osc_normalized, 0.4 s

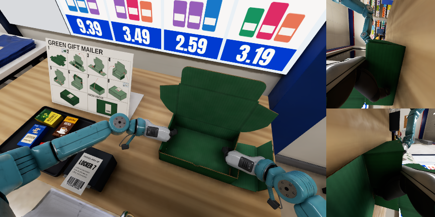R 474 -136 22, 69 4 -72, -1 100 5, 0, tips 14 42 124, 20 54 125, 4 53 125. L 474 102 38, 63 -35 -69, 18 93 -31, 9, tips 14 -20 123, 21 -44 124, 4 -45 124. Base. Head 19 50. Camera 144 25 596, 61 21 -77, 33 -94 0

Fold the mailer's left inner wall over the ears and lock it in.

[0.000, 0.000, 0.000, 0.000, 0.000, 0.000, 0.99, 0.000, 0.000, 0.000, 0.000, 0.000, 0.000, 0.000, 0.000, 0.000, 0.000, -0.001, -0.017, 0.000, 0.000, 0.000, 1.00, -0.015, 0.009, 0.001, -0.004, 0.011, -0.004, -0.006, -0.023, 0.022, 0.000, 0.000, 0.000, 0.000, 0.000]
